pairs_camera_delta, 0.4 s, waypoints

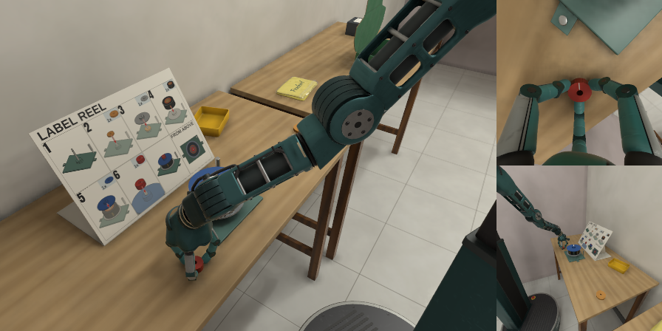R -120 218 806, -1 79 62, 89 28 -35, 33, tips 0 -24 152, 22 13 152, -21 12 151. Base. Camera 687, 1 -79 -62

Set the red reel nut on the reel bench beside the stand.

position x=+0 y=-9 z=-5 rotation rx=+0.3 ry=+0.1 rz=+0.4 grip=+7 thumb thumb_x=+0 thumb_y=-5 thumb_z=+0 index index_x=+5 index_y=+3 index_z=+0 middle middle_x=-5 middle_y=+2 middle_z=+0 | base forward=+1 left=+0 turn_left=+0.0
